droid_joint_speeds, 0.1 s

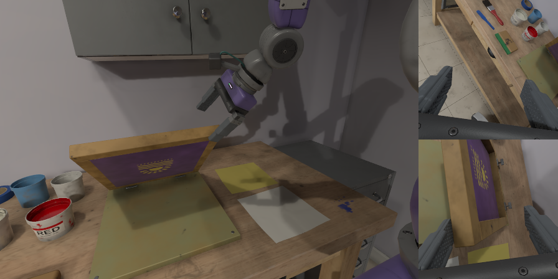R joints 73 1 -28 138 103 39 -24, 90 -574 1147, 48 -51 -71, 0 -81 59, 94. L joints -20 -2 -9 139 55 21 102, 375 32 1279, 43 -64 -63, -65 -71 28, 94. Torso joints 402. Camera 250 -127 1264, -31 -89 -33, -94 35 -4

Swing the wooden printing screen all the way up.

[-0.17, -0.23, 0.15, -0.51, -0.34, -0.63, 0.67, 0.00, 0.00, 0.00, 0.00, 0.00, 0.00, 0.00, 0.00, 0.00, 0.000]
